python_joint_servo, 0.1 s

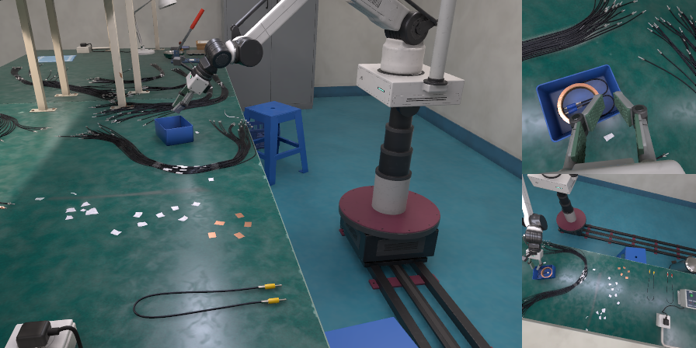R joints -19 63 127 -26 60 -163, 961 220 102, 60 -20 -77, 6 -95 29, 17. Torso joints 315. Base. Camera 893 1772 534, -14 -90 -41, -99 15 0
arm.servo_j([-0.332, 1.095, 2.221, -0.460, 1.040, -2.848])
arm.gripper.move(0.017)
torso.move(0.315)
base.move(0.000, 0.000, 0.000)

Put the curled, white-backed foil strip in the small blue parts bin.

arm.servo_j([-0.346, 1.012, 2.301, -0.571, 1.072, -2.619])
arm.gripper.move(0.020)
